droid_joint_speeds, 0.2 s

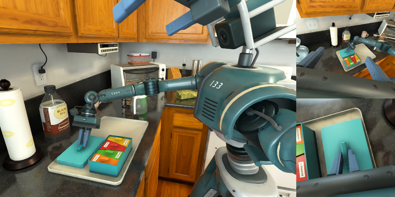R joints 78 8 -82 41 -77 68 -58, 625 -7 957, 4 50 -87, 100 -9 0, 15. L joints 39 98 29 120 -54 75 7, 302 277 1428, 75 -52 -41, -61 -79 -11, 110. Torso joints 452. Base. Camera 265 574 1398, 12 -94 -33, -99 -13 2

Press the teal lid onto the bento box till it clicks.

[0.13, 0.07, 0.02, 0.15, 0.01, 0.09, 0.13, 0.93, 0.01, -0.01, 0.00, 0.00, 0.00, 0.01, 0.01, 0.00, 0.000, 0.000, 0.000, 0.00]
